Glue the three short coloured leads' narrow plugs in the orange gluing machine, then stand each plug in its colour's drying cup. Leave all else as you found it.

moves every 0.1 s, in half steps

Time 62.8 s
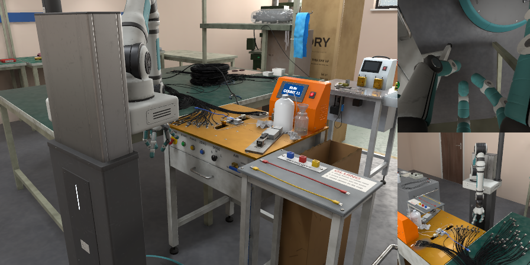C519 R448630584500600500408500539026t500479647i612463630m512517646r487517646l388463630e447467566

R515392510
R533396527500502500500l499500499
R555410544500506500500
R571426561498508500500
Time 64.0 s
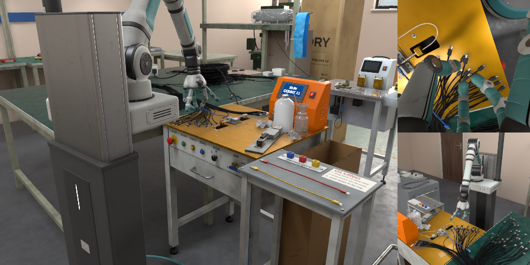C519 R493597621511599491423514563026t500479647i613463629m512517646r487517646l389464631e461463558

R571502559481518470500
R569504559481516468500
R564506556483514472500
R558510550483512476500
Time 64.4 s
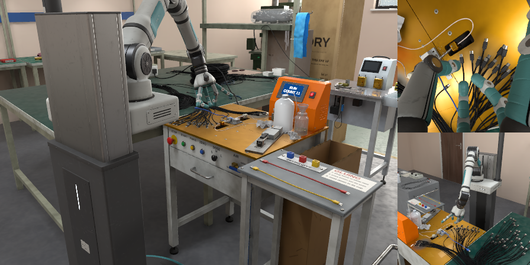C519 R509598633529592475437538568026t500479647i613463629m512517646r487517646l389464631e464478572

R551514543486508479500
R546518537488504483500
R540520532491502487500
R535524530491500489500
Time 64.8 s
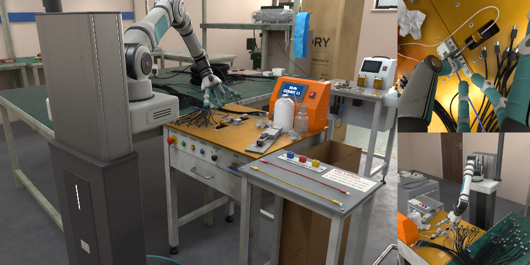C519 R519602642539585465446552566026t500479647i613463629m512517646r487517646l389464631e467494582

R529522525493498491500
R524518520493498493500
R517512512
R511508507498500496500
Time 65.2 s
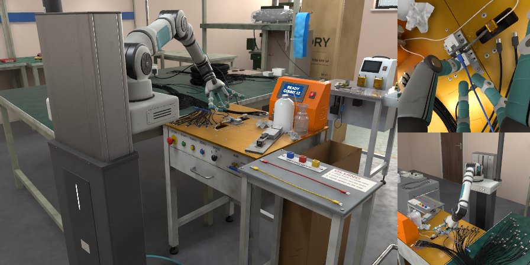C519 R524606647543581461448558563026t500479647i613463629m512517646r487517646l389464631e469507586

R506502503
hold
hold
hold
R502502496
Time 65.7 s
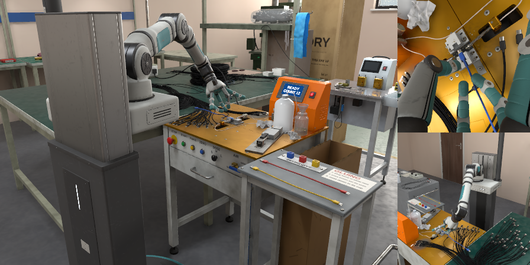C519 R525607648544581460449559562026t500479647i613463629m512517646r487517646l389464631e469509587

R505508493
R509516489
R511520487
R509522487500502500500
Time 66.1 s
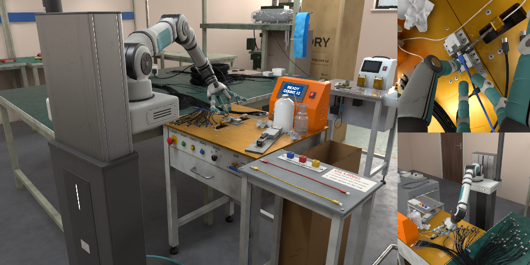C519 R527610646544581460449559563026t500479647i613463629m512517646r487517646l389464631e470510587

R505522489
R503518494
R502514496
R500510498
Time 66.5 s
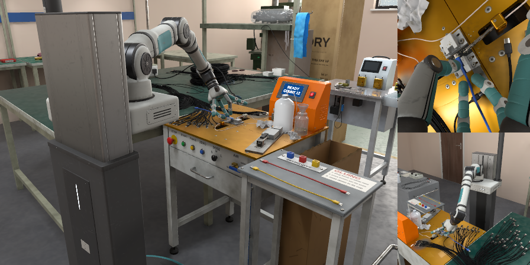C519 R528615645543581460449559563026t500479647i613463629m512517646r487517646l389464631e471513587

R500506498
hold
hold
Rt500502500m499499500r501500500
R500498496t500505500m497497500r503497500
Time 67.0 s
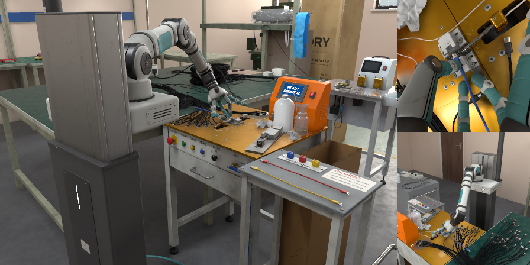C519 R528616645543581460449559563025t500480647i613463629m512516646r488517646l389464631e471514587

Rt500505500
Rt500505500m497496500r502496500
Rt500505500m497496500r502496500
Rt500505500m497496500r502496500
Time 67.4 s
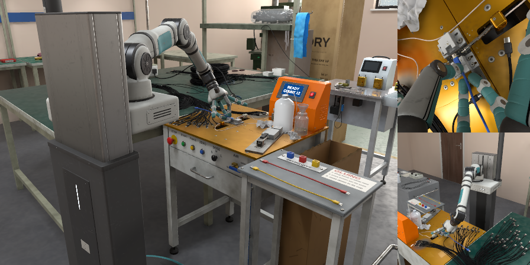C519 R528616645543581460449559563013t500487647i613463629m508512647r491512646l389464631e471514587

Rt500506500m497496500r503496500
Rt500506500m497496500r503496500
Rt500506500m496495500r504496500
Rt500507499m496494500r504495499
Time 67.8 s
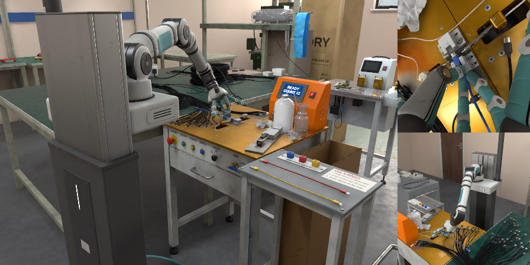C519 R528616645543581460449559563005t500491648i613463629m507509648r492509648l389464631e471514587

Rt500508500m495493501r505494501
Rr506493501
Rt500503497m498497496r508492498
Rt500505496m496496496r507494496
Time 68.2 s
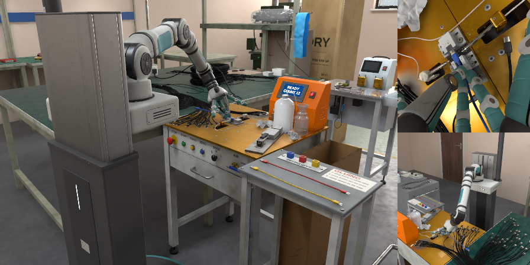C519 R528615645544581460449559563001t500493650i613463629m507506651r493507651l389464631e470513587

Rt500513494i498501502m491491495r509492494l500500499
Ri495502504l501500501
Ri495502505r508492495l502501502
Ri494502505l501500501
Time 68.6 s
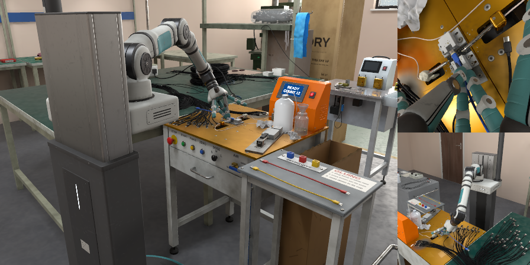C519 R527615646544581460449559563000t500495650i609465633m506505651r493505651l391465633e470513587

Ri495502504
Ri498501502l501500501
Ri498501502
hold
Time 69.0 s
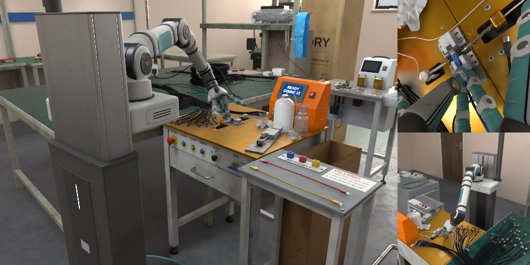C519 R527615646544581460449559563000t500495650i605466636m506505651r493505651l392465634e470513587

Ri501499499
hold
hold
R501498494
R501496494
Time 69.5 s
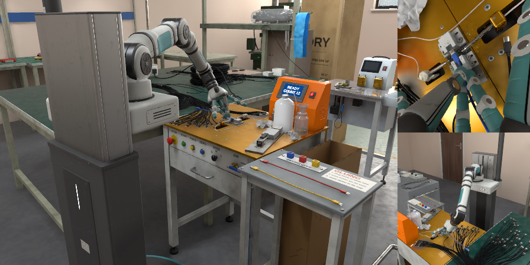C519 R527615646544581460449559563000t500495650i606465635m506506651r493505651l392465634e470513587

R504490496
R504482496
R501476494
R501472494
